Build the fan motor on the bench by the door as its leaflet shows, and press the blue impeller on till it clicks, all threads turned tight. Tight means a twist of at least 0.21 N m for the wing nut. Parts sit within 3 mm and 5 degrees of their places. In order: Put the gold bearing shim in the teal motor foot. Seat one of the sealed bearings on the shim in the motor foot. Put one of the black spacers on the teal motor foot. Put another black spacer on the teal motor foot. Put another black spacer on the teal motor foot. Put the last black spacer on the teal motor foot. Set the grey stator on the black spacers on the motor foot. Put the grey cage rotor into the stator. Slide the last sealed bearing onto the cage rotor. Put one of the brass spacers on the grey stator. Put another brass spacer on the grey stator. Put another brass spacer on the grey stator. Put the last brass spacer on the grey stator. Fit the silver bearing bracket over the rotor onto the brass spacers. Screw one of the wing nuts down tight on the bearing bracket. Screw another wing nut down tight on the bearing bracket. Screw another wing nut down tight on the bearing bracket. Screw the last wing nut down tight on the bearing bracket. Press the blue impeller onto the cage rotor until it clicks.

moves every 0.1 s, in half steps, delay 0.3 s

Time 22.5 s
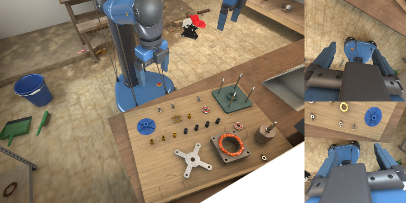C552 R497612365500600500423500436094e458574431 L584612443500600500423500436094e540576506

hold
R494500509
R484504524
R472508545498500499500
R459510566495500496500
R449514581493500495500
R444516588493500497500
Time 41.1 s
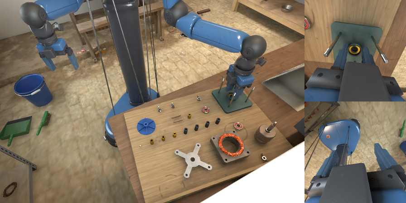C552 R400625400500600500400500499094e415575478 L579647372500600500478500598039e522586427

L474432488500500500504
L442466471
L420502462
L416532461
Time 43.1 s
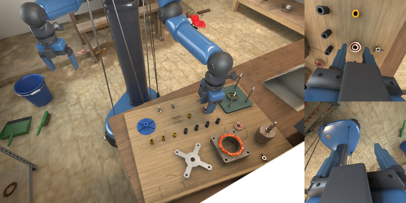C552 R400625400500600500400500499094e415575478 L550655358500600500478500598043e517587430

hold
hold
hold
L500500500500500500494
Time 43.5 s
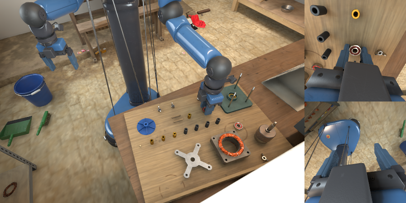C552 R400625400500600500400500499094e415575478 L550657358500600500478500598031e517586429

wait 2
L502486501
L505470503
L518452509500506500500
L533436515500510500500
L546428521500514500500
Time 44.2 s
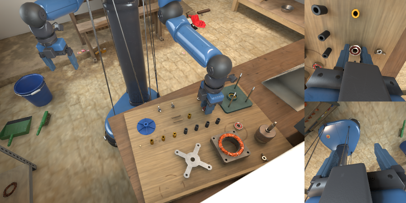C552 R400625400500600500400500499094e415575478 L551654358500600500478500598031e517587430

L556426525502516501500
L562428526502516501500
L565438529500518500500
L568476531501520498500
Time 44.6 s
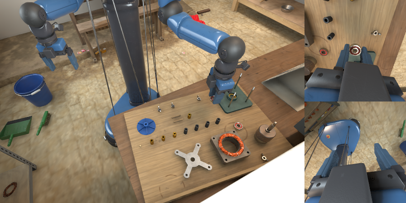C552 R400625400500600500400500499094e415575478 L560639362500600500488500599031e518586430

L568516531501520498500
L556548525501516498500
L538562518501510498500
L524554511500508500500
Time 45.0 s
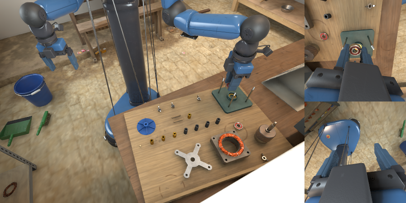C552 R400625400500600500400500499094e416575478 L575634369499600500503500600031e521586427

L514538507
L508518503
L502504501
hold
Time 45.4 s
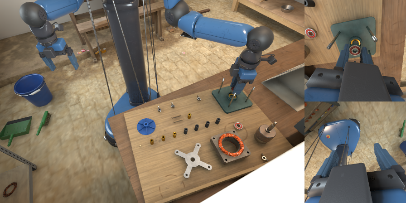C552 R400625400500600500400500499094e416575478 L581645372499600500509500600031e523586427

hold
L498512499
L497522501
L499524502
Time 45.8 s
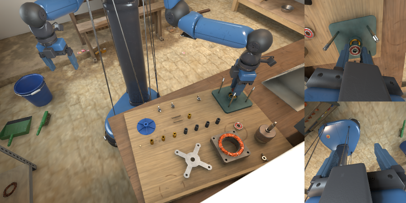C552 R400625400500600500400500499094e415575478 L581645372500600500509500600031e523586427

L500522500
L500518500
L500514500
L500508500
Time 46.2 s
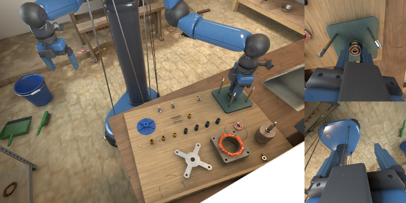C552 R400625400500600500400500499094e415575478 L581650372499600500509500600031e523586426

hold
hold
L500502500500500500510
L500502500500500500508
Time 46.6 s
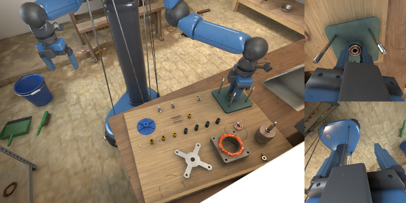C552 R399625400500600500400500499094e415575478 L581652372500600500509500600031e523586426

hold
hold
L500494500
L500480500
L500460500
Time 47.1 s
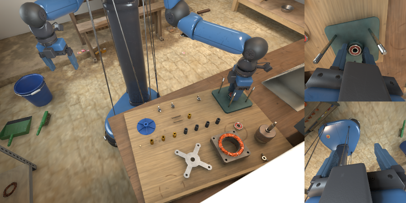C552 R400625400500600500400500499094e415575478 L581652372500600500509500600041e523586426

L500438500
L492424494500500500486
L482418483
L464432467
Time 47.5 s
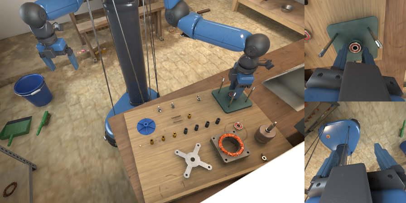C552 R400625400500600500400500499094e415575478 L581646372500600500509500600039e523586427

L444462446
L433492434
L430514432
L430528435
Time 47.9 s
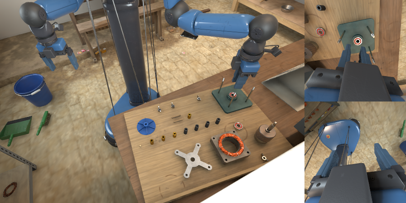C552 R400625400500600500400500499094e415575478 L575630367500600500509500600025e523586425

L434536437
L437540439
L441540444
L452532454
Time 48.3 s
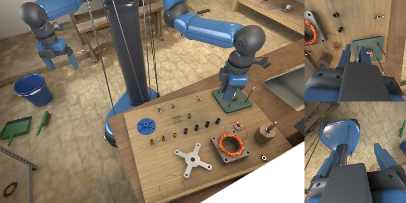C552 R400625400500600500400500499094e415575478 L560634352500600501509499600025e522585421

L466522468
L482512481
L493504493
hold
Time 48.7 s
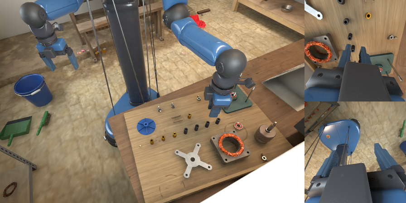C552 R400625400500600500400500499094e415575478 L549642341500600501509499600025e521584416

L500500500
hold
L500506500
L501516498
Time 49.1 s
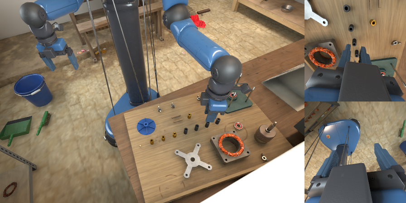C552 R400625400500600500400500499094e415575478 L547643340500600500509500600025e521584415

L504530498
L504542498
L502542497
L501532498
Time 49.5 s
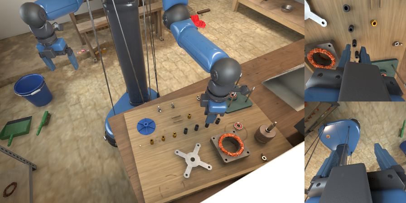C552 R400625400500600500400500499094e415575478 L547647339500600500509500600025e521584415

L500520500500500500484
L500508500
L500502500
hold
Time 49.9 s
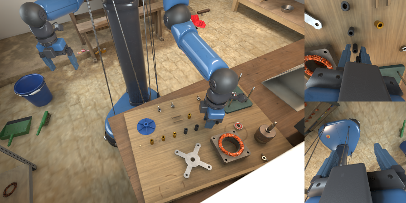C552 R400625400500600500400500499094e415575478 L548654339500600500509500600025e522584413

hold
hold
hold
L500500500500500500496
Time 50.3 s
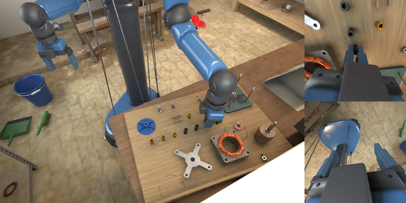C552 R400625400500600500400500499094e415575478 L548655339500600500509500600013e522584413

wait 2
L500486500
L502470504
L510454518
L519444537
L527446556
L535452571
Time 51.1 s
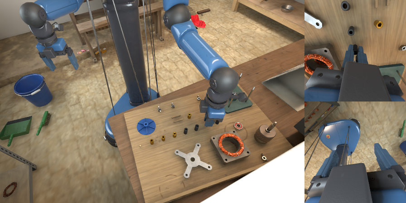C552 R400625400500600500400500499094e415575478 L548650340500600500509500600012e521584415

L540454577
L540456577
L540456577
L540456577
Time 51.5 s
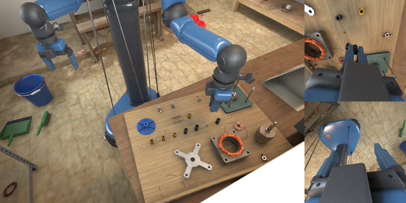C552 R400625400500600500400500499094e415575478 L555638353500600500509500600012e519586425

L538462573
L534470565
L525482553
L518492534
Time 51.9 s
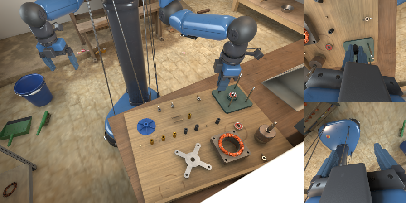C552 R400625400500600500400500499094e415575478 L563629369500600500509501600012e516587432

L511498517
hold
hold
hold
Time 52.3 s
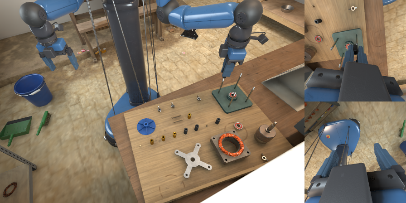C552 R400625400500600500400500499094e415575478 L568625379500600500509500600012e515587434

L499510502
L499522502
L500528500
L500532500498500499500
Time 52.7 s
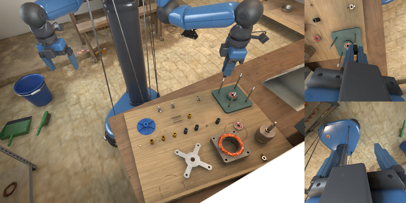C552 R400625400500600500400500499094e415575478 L569626379500600500509500600012e515587434

L500550500
L500566500
L500574500
L500572500
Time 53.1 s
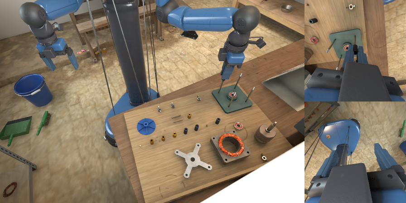C552 R400625400500600500400500499094e415575478 L569633379500600500509500600012e513587436

L500554500
L500534500
L500516500
hold
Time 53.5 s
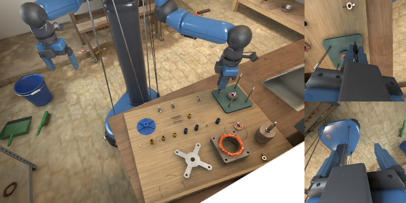C552 R400625400500600500400500499094e415575478 L569649379500600500509500600012e513587436

hold
L500500500500500500511
hold
hold
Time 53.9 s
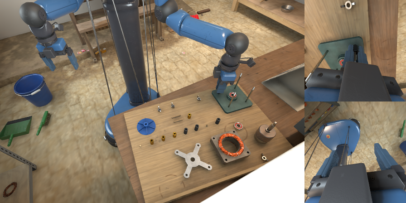C552 R400625400500600500400500499094e415575478 L569652379500600500509500600012e513587436

hold
hold
hold
L500490500
L500474500
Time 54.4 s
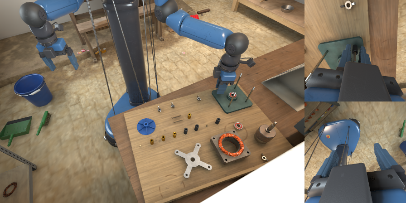C552 R400625400500600500400500499094e415575478 L569652379500600500509500600023e513587436

L500452500
L500430500
L494416494
L487416484
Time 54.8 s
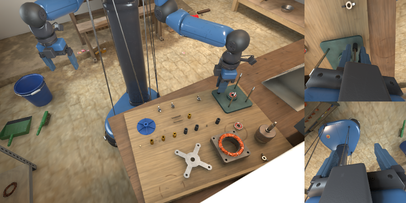C552 R400625400500600500400500499094e415575478 L569646379500600500509500600023e513587437

L472444462
L452488435
L440518417
L437530413
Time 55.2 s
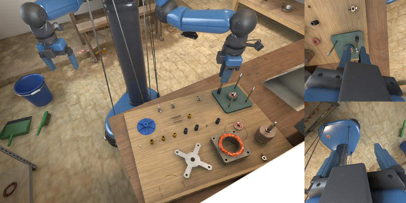C552 R400625400500600500400500499094e415575478 L565630375501600499509500600023e514587435

L437532413
L436532412
L438532416
L440530420
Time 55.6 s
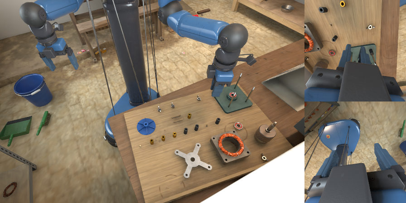C552 R400625400500600500400500499094e415575478 L552635357501600500509500600023e518586428

L451524432
L465518451
L478510471
hold
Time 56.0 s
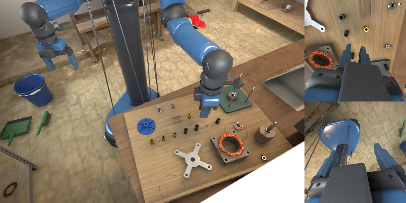C552 R400625400500600500400500499094e415575478 L539641340501600500509500600023e519585417

L498500499
hold
hold
L500510500
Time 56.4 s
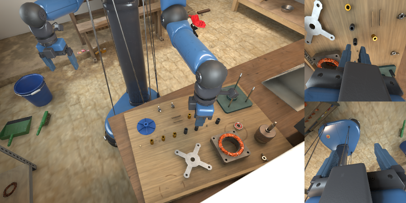C552 R400625400500600500400500499094e415575478 L537643336500600500509500600023e519584414

L501524498
L503538499
L502544501
L500538500
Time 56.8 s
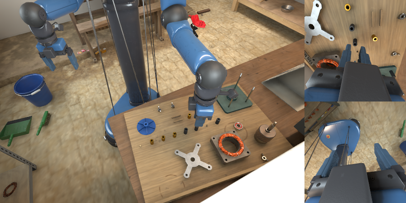C552 R400625400500600500400500499094e415575478 L537645336500600500509500600023e519584414

L500526500500500500486
L500514500
hold
L500500500
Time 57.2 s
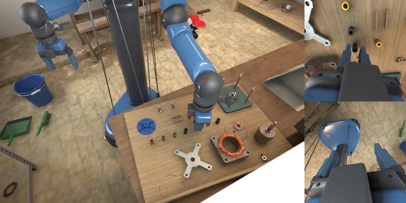C552 R400625400500600500400500499094e415575478 L537654336500600500509500600023e519584413

hold
L500500500500500500496
L500500500500500500496
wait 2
L502482501
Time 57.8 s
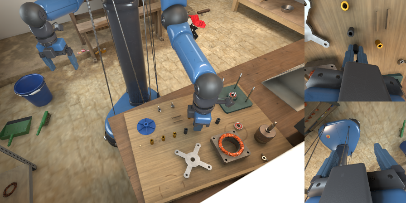C552 R400625400500600500400500499094e415575478 L537654336500600500509500600012e519584413

L506464506500502500500
L524452525500504500500
L548448546500506500500
L565454562500508500500
L574462570502508501500
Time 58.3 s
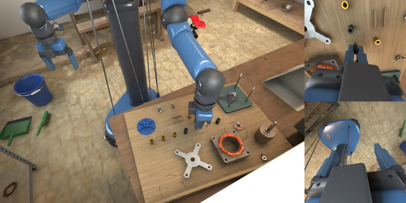C552 R400625400500600500400500499094e415575478 L539648338500600500510500599012e519584416

L579466573503508499500
L579466573501508498500
L577466575501510498500
L577466575501510498500
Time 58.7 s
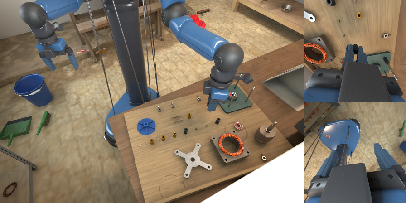C552 R400625400500600500400500499094e416575478 L555638353499600500516501599012e520586424

L577466575503510499500
L579468573503508499500
L576470570501508498500
L571474566501508498500
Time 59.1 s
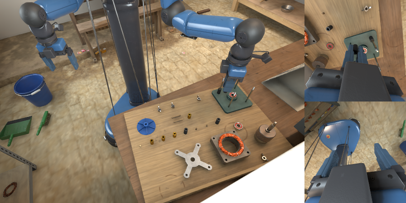C552 R400625400500600500400500499094e416575478 L571631369500600500523501597012e520586428

L554484552500508500500
L536492536
L518498517503502499500
hold
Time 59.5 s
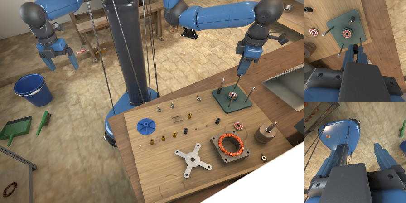C552 R400625400500600500400500499094e416575478 L586626383500600499529501596012e523586428

L500500500
hold
hold
L500510500
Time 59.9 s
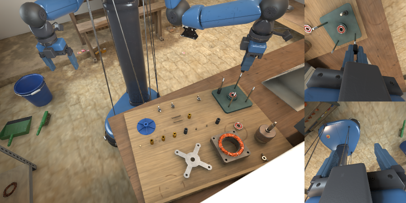C552 R400625400500600500400500499094e415575478 L588625385500600500530500595012e524586428

L500522500
L500528500
L500534500
L500550500
L500566500
